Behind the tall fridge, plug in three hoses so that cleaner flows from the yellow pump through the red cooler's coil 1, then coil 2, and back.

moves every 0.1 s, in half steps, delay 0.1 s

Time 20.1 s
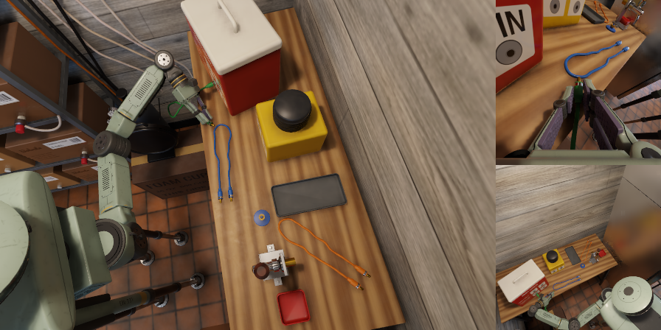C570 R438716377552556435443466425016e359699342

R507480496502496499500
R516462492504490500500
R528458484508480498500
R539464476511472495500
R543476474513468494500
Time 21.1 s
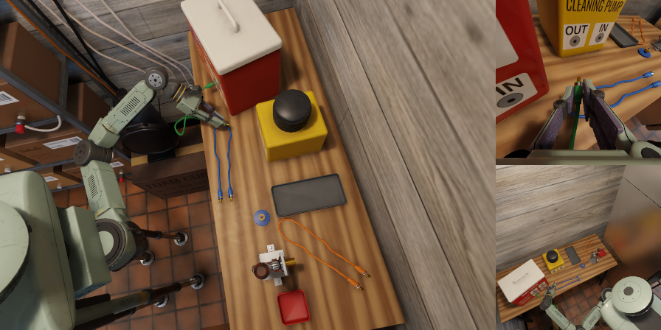C570 R455705366574562474480484403016e340698333

R547490463513466500500e471452483
R549492464513466500500
R552494470512464501500
R553496476510466502500
R547500488509474500500
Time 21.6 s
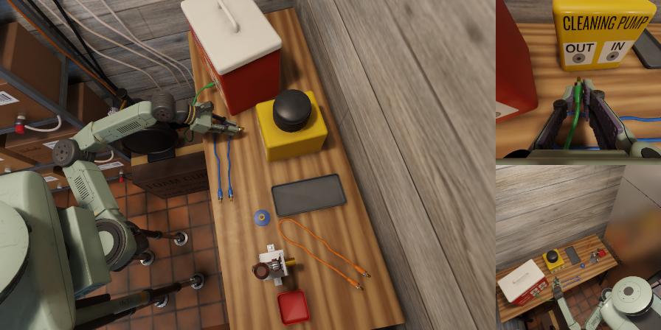C570 R468703358576564505510495401016e336684330

R540502496506482499500
R522502500502490499500
R507502501
hold
hold
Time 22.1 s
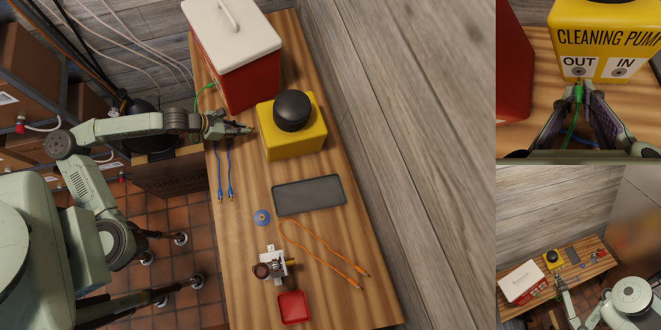C570 R476704356575564518524499403016e341673332

R511500504501502502500
R521498505
R518500505
R511500504
R510498502
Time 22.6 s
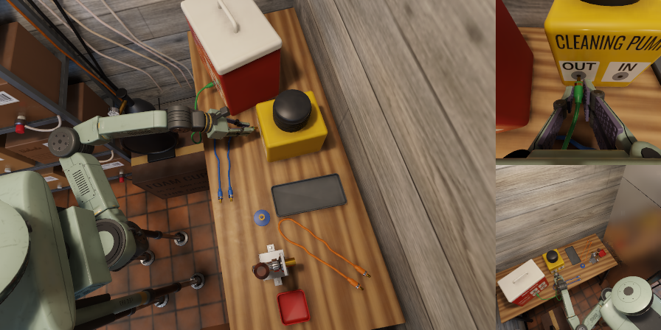C570 R479704357574564518523500403016e344672333

R513498503
R510500502
hold
hold
R512500501501500497500
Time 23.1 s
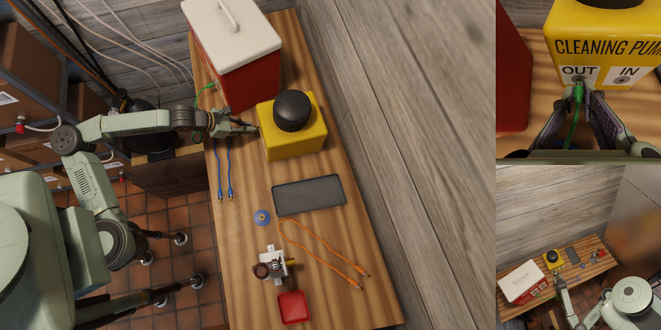C570 R481704358574565518523500403016e346672334

R523500502502500495500
R528500502501502493500
R528498502501502493500
R527498500501502493500
hold
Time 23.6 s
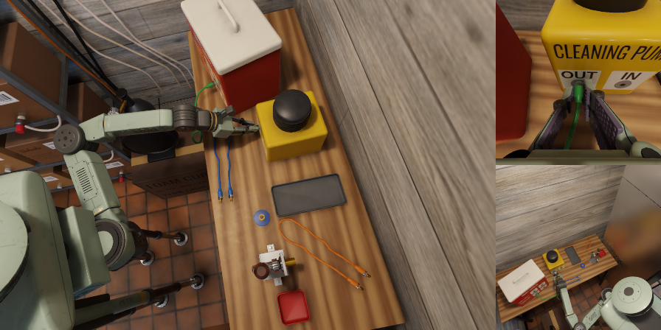C570 R483704358575564518524500403016e348672336

R522496500503502496500
R522496500500502500500
hold
hold
R513498500
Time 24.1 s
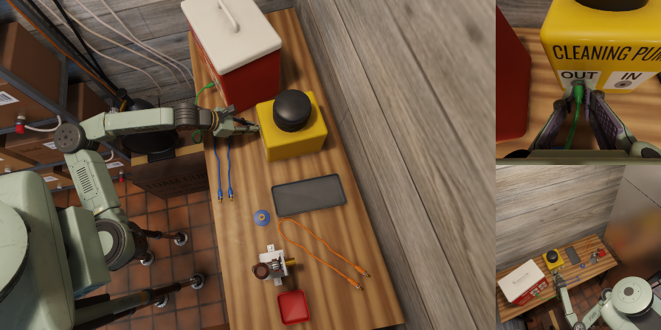C570 R483704358573566517523500403016e349671336

R504498500502500495500
R500498500
R497500499501500497500
R496500497
R496500497500500500500
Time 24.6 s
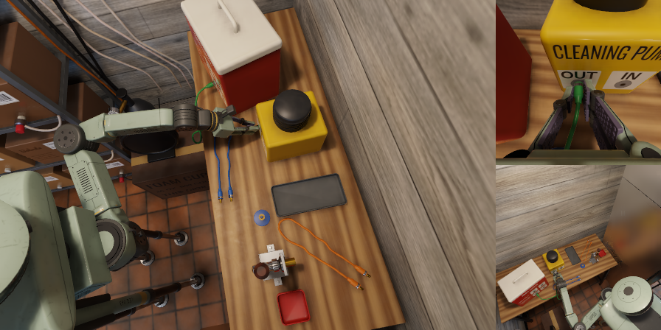C570 R483704358574565518523500403016e348672335

hold
hold
R500500500500500500500
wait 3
R498500501500500500514
hold
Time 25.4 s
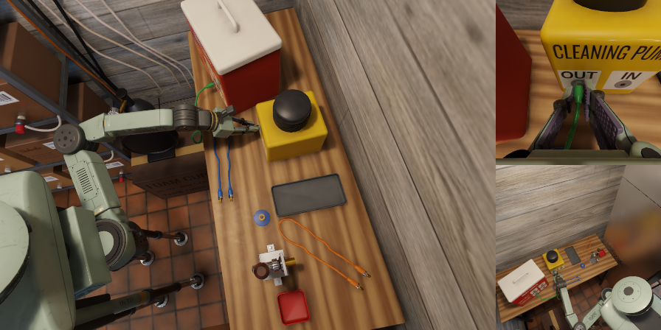C570 R483704358574564518523500403016e348672335

hold
hold
hold
hold
R494492496500502500500
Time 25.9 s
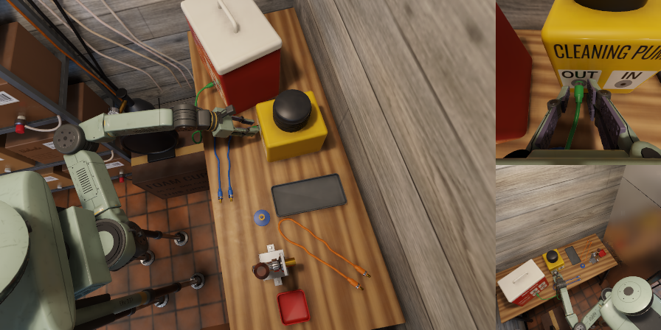C570 R483704358574564518523500403030e348672335

R480476492500508500500
R469458482502518499500
R470440466502532499500
R478432451499546498500
R485434443497554499500
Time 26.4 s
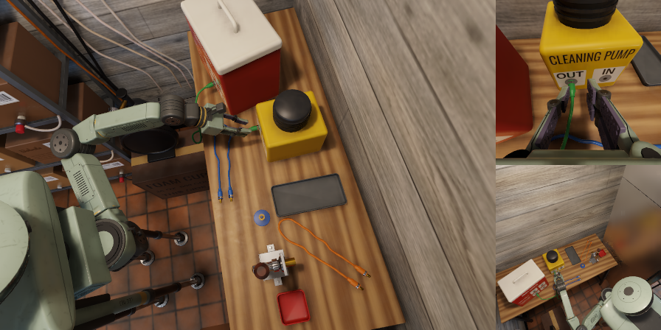C570 R477693352577564505505501400030e343675334

R485446443498554501500
R479454444496554502500
R466462445493556504500
R454470447490556507500
R450484449489554510500
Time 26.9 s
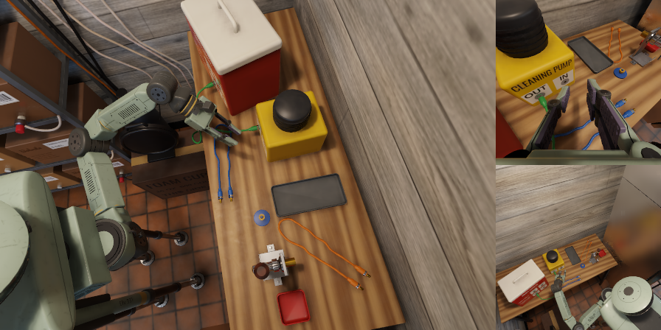C570 R469680337568564464456497410030e350683338

R452502448489554510500
R459522444489554510500
R469544442488554512500
R476564438487554513500
R485580438487550513500
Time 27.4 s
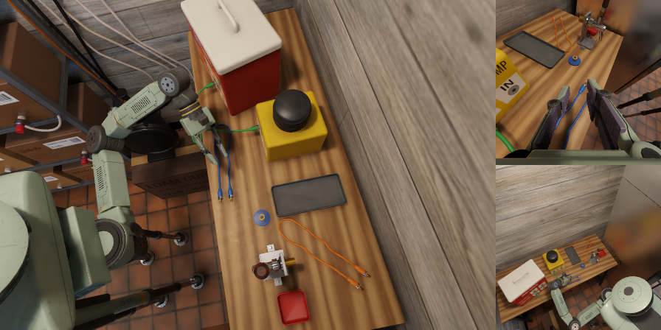C570 R458685322535564432419483443030e359689342

R489588438487550515500e555546513
R490586440492550515500e555534511
R491572446495546513500e552508510
R491550460498536510500e535484507
R492530475501524506500e518472505
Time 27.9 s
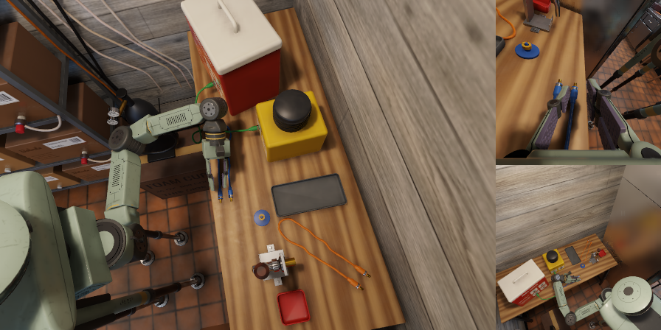C570 R455707306493559420406469485030e373699346

R496514488501512502500e508480503
R499504498e503494501
hold
hold
R501516502501498502500
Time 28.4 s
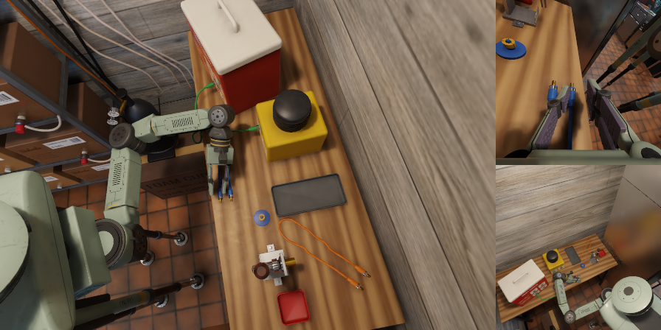C570 R454710304485559421406467493030e376695346

R503530501501496502500
R502528499
R500520500
R500512500
hold
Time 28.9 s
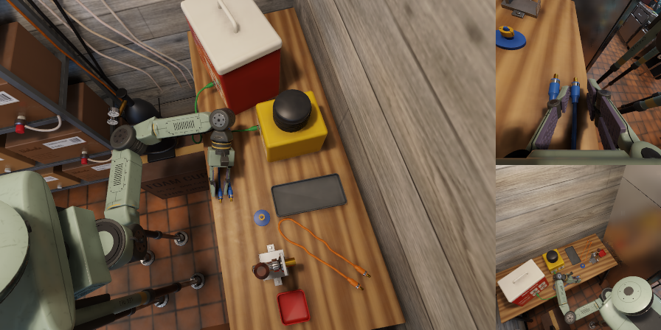C570 R454715304486559421406467491030e375699346

R500504500
R500504500500500500470
hold
hold
hold
hold
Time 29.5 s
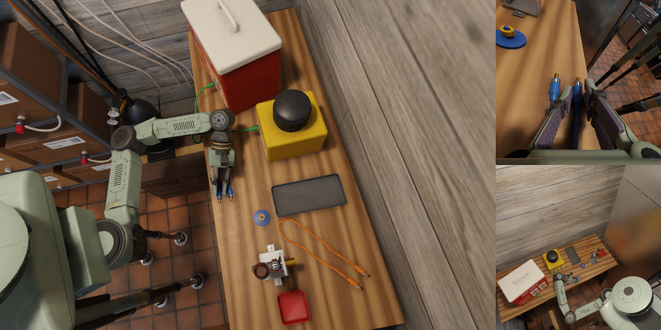C570 R454716304487559420406467491017e375699346

hold
hold
hold
hold
hold
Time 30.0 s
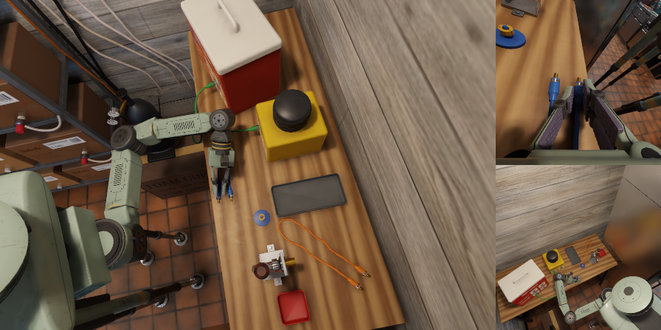C570 R454716304486559420406467491016e375699346

R501478506504496498500
R501452515504492496500
R498428528505482493500
R497414539506474490500
R495408554508464485500e445450487
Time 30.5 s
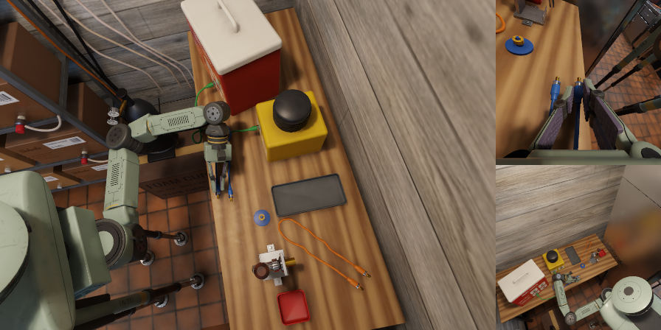C570 R455707308494562422406470484016e372694346

R497412562509458482500e437454482
R493416571510450479500e428464476
R489426577510446479500e422470469
R479440580511446481500
R468454583511442486500
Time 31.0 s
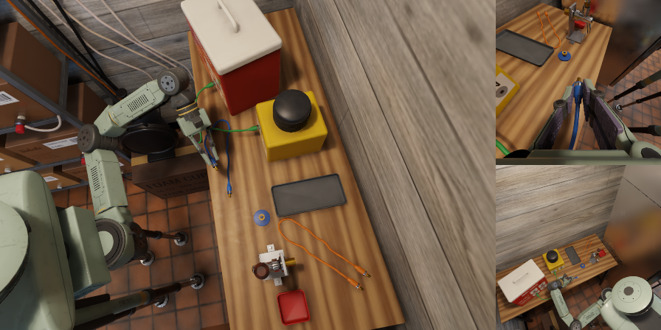C570 R453683325535566434418488444016e354683340

R451476582508442489500
R440498581505444491500
R441522583499444494500e416518439
R451540585498442496500
R471556586499444498500
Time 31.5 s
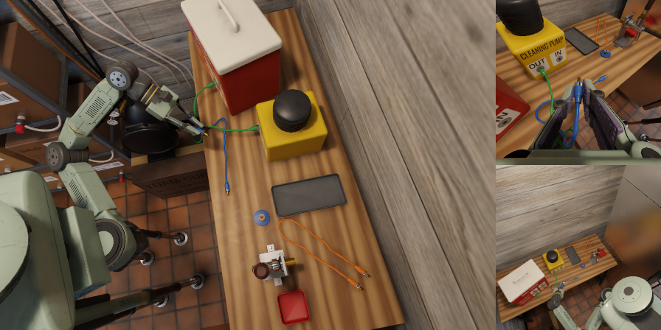C570 R440679348570564468459499409016e330684326

R489566586500444500500
R507572586499444503500
R519572584501444502500
R527566581503444501500
R528554575504444500500
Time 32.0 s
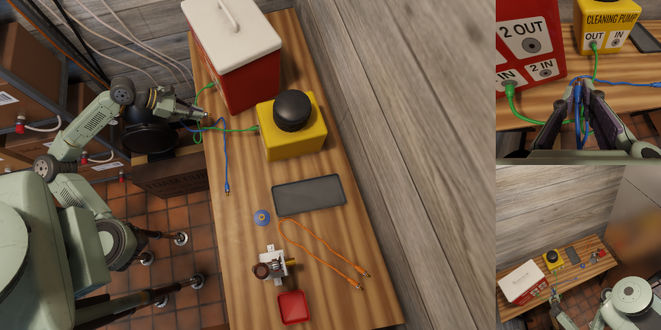C570 R438696372577563506510497401016e321687318

R523532556504454498500
R519514533504468498500
R511504517504482500500
R506500504
hold
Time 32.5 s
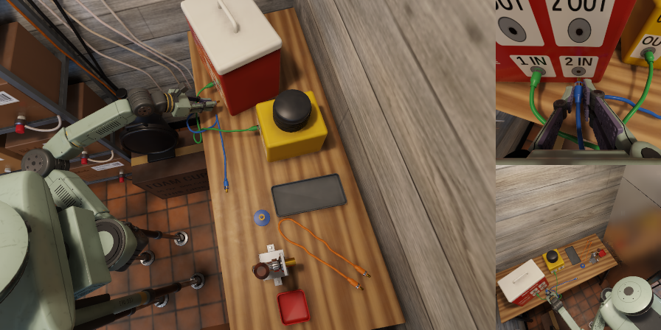C570 R443704385570562535545500411016e323676317

hold
hold
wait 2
R502500499
hold
hold
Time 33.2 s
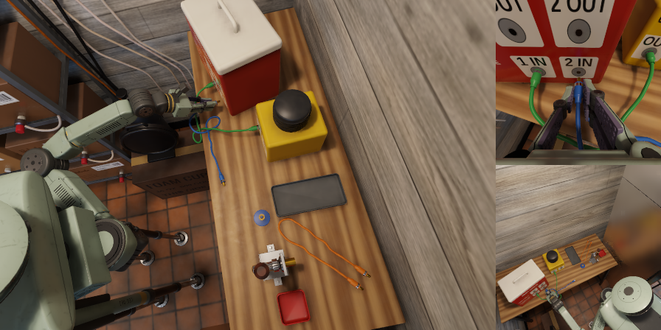C570 R443704385570562536546500411016e323675318

hold
R509502505
R518502509
R516502510
R510500506
R511498504
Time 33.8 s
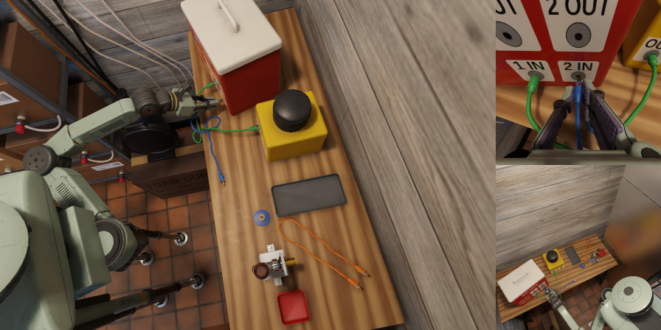C570 R446704386570562536545500411016e325675320

R512500505
R509500505
R505500502499502498500
hold
hold
